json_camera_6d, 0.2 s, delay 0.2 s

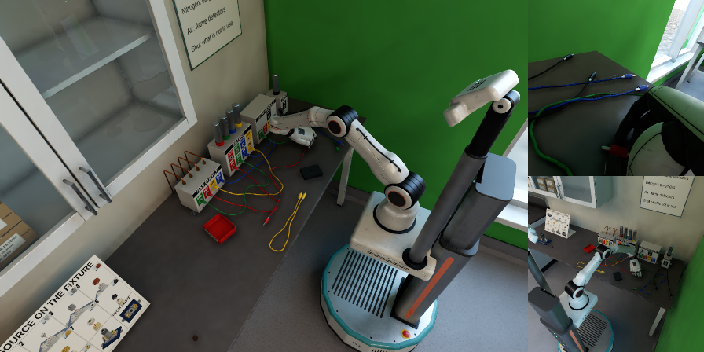R 225 -200 1801, 9 31 94, 100 -2 -9, 11, tips 24 43 154, 25 90 157, 9 62 105, -14 57 94, -30 55 85. Base. Camera 2049, -7 -67 -73
{"arm": {"position": [0.225, -0.200, 1.801], "rotation": [0.011, -0.949, 0.314, 0.996, -0.018, -0.091], "gripper": 0.011, "thumb": [0.024, 0.043, 0.154], "index": [0.025, 0.090, 0.157], "middle": [0.009, 0.062, 0.105], "ring": [-0.014, 0.057, 0.094], "little": [-0.030, 0.055, 0.085]}, "base": [0.000, 0.000, 0.000]}

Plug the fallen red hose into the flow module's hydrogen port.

{"arm": {"position": [0.228, -0.195, 1.797], "rotation": [-0.079, -0.944, 0.319, 0.995, -0.092, -0.025], "gripper": 0.006, "thumb": [0.025, 0.046, 0.154], "index": [0.025, 0.088, 0.156], "middle": [0.009, 0.062, 0.105], "ring": [-0.014, 0.057, 0.094], "little": [-0.030, 0.056, 0.084]}, "base": [0.000, 0.000, 0.000]}
